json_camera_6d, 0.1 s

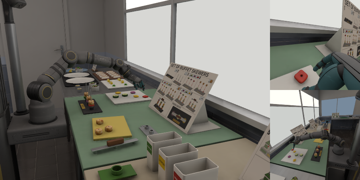R 32 -9 1606, 27 79 55, 78 14 -60, 28, tips 12 11 105, 12 68 105, 5 36 62. Base. Camera 473, -1 -97 -25
{"arm": {"position": [0.032, -0.009, 1.606], "rotation": [0.555, -0.594, 0.582, 0.785, 0.144, -0.603], "gripper": 0.028, "thumb": [0.012, 0.011, 0.105], "index": [0.012, 0.068, 0.105], "middle": [0.005, 0.036, 0.062]}, "base": [0.000, 0.000, 0.000]}

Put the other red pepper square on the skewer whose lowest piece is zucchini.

{"arm": {"position": [0.049, -0.001, 1.606], "rotation": [0.636, -0.577, 0.512, 0.706, 0.166, -0.689], "gripper": 0.028, "thumb": [0.012, 0.012, 0.105], "index": [0.012, 0.068, 0.105], "middle": [0.005, 0.036, 0.062]}, "base": [0.000, 0.000, 0.000]}
